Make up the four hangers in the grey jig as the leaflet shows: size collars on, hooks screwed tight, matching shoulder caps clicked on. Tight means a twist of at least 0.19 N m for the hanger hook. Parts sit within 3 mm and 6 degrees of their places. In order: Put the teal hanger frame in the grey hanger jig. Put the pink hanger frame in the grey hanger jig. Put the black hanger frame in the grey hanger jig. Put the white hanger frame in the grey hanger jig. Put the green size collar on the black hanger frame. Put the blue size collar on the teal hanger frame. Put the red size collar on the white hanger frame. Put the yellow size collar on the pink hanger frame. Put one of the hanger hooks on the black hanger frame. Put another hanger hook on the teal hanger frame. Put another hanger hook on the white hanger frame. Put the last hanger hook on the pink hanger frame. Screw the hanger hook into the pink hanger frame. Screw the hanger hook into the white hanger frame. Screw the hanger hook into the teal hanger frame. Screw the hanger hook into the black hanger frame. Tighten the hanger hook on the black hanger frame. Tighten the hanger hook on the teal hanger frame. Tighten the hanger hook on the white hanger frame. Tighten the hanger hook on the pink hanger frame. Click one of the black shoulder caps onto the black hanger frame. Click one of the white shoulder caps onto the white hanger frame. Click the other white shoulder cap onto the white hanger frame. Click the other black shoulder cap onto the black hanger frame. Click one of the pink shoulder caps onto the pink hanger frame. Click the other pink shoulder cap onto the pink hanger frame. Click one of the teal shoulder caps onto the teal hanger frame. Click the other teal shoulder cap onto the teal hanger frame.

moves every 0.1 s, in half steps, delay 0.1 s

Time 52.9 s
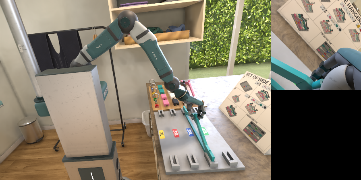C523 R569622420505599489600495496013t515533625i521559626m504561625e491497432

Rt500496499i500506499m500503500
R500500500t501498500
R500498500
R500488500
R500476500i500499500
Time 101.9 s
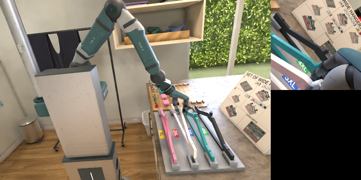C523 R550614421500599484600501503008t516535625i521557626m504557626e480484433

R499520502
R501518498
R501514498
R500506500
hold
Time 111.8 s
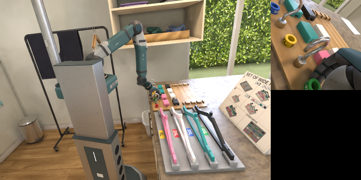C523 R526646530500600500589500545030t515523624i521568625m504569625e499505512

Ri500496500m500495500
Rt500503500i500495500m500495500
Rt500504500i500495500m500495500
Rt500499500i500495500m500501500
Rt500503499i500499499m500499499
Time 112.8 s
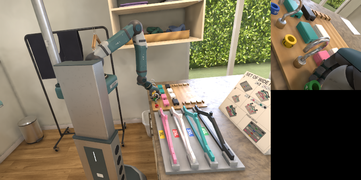C523 R526645530500600500589500545020t515528624i521562625m504563625e498504512

R500450500
R500454500
R500468500
R500484500
Rt500505499
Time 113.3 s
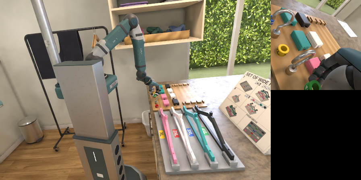C523 R526635530500600500589500545020t515527624i521562625m504563625e493495509

hold
Rt500506499
Ri499497500m501497500
hold
R500492500
R500482500i500496499
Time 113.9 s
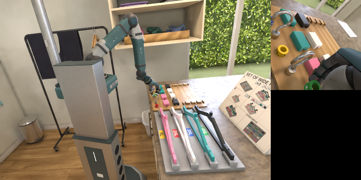C523 R526634530500600500589500545020t515528624i521562625m504563626e492494508

R502462496500502500500
R504438493
R513424475500508500500
R528426451500514500500
R545444422499522502500
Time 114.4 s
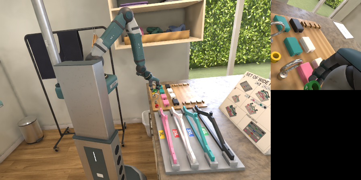C523 R527623528501600500590499543020t515528624i521561625m504563626e485484503

R558468402499528502500t500507499
R565482389497530501500
R566486383498530499500m500496498
R566488379498530499500
R566488379497530501500
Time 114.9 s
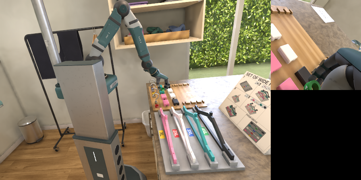C523 R541613504500600500598500521020t515528624i521561625m504563626e483478489

R567488380497528501500
R567488380498526499500
R566488379498524499500
R564488378497522501500
R564488378497522501500
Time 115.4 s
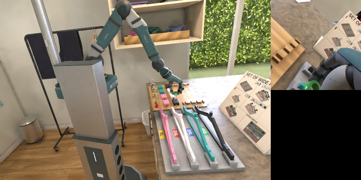C523 R558610475499600499600501496020t515528624i521561625m504563625e487480475

R566488379498520499500
R565488380498520499500
R565488380498518499500
R564488382498516499500
R564488382497514501500
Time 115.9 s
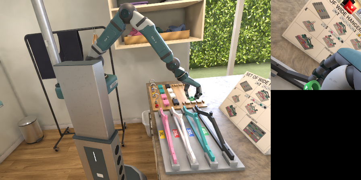C523 R575607446498600498598502478020t515528624i521561625m504563625e492487463

R556496394498512499500
R546512411498510499500
R531524440498508499500
R517528468
R504522488
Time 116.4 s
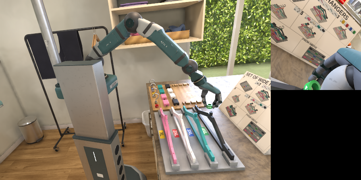C523 R589608422497600498595502468020t515528624i521561625m504563625e498498453

R499512497
hold
hold
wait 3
R501500503
hold
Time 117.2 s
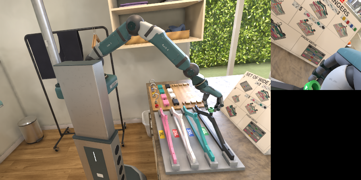C523 R589611421497600497595502468020t515528624i521561625m504563625e499501452

R499498502500500500500t501507498m500497499
hold
hold
R502504501503502499500
R502508501503504499500
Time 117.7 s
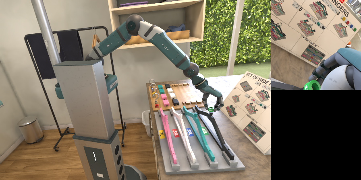C523 R589610421497600497595502468019t516528624i521561625m504563625e499501452

R503510499
R501508498
R500508500
R499510502
hold
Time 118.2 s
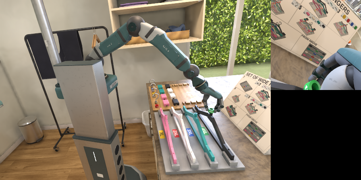C523 R590613421498600499594502466019t516528624i521561625m504563625e500502452

hold
hold
R498508499
R498512499501500503500
R500520500503500504500
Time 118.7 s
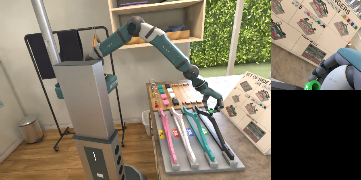C523 R590613421498600499594501467019t516528624i521561625m504563625e500502452

R499524502503502506500
R500518500
R499510502501500503500
R499504502
hold
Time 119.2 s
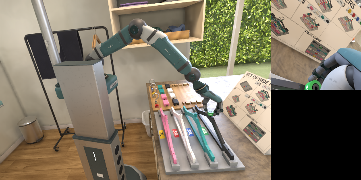C523 R590617421495600500594505466019t516528624i521561625m504563625e502506451

hold
Rt500504499i500499499m500498499
Rt499500500i500499500m500499500
Rt500498500i500502500m500502500
Rt500496500i500504500m500504500
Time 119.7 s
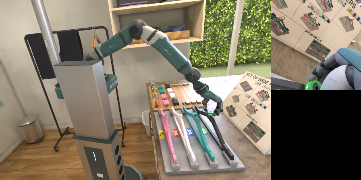C523 R590618421494600500594505466020t516527624i521562625m504564626e502506451

R500500500t500491500i500512500m500510500
Rt500493500m500509500
Rt500497500m500506500
Ri500502500
R500494500
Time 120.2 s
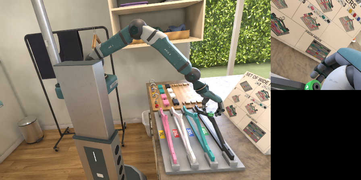C523 R590618421494600500594505466039t515519624i521573625m504574626e502506451

R500482500
R499468502
R498456504
R491458527500498500500
R476472564500494500500
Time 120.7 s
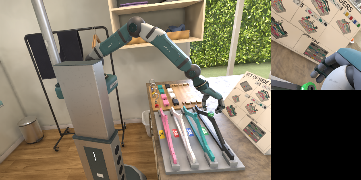C523 R590612421495600500594505466038t515520624i521573625m504574626e500502452

R464488599501488498500
R456500619503486499500
R454506627503486499500
R452506631503484499500
R453506633503482499500
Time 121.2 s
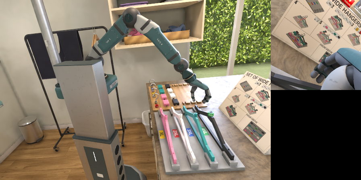C523 R580609445496600501597504476038t515520624i521573625m504574626e495491462

R453506633504482500500
R455506634504480500500
R455506634503478499500
R452508635503478499500
R452506635504478500500
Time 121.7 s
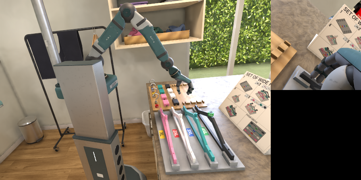C523 R568610478497600503600503493038t515520624i521573625m504574626e491484476

R454506636504476500500
R454506636504474500500
R454506636504474500500
R453506638504474500500
R452506635504474500500
